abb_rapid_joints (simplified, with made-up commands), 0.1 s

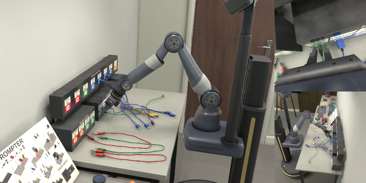R joints -11 41 87 -20 18 27, 643 85 54, 57 0 -82, 1 -100 1, 23. Torso joints 422. Base. Camera 92 1609 758, 21 -92 -34, -97 -24 3
MoveAbsJ [-10.5,41.3,87.3,-19.7,17.7,26.7], v10, fine, tool0;
g_MoveTo 23.2;
Set_torso [421.9];
Set_base [0.0,0.0,0.0];

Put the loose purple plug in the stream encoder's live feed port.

MoveAbsJ [-10.6,40.3,87.7,-19.3,18.3,26.3], v40, fine, tool0;
Set_base [0.1,0.0,0.0];
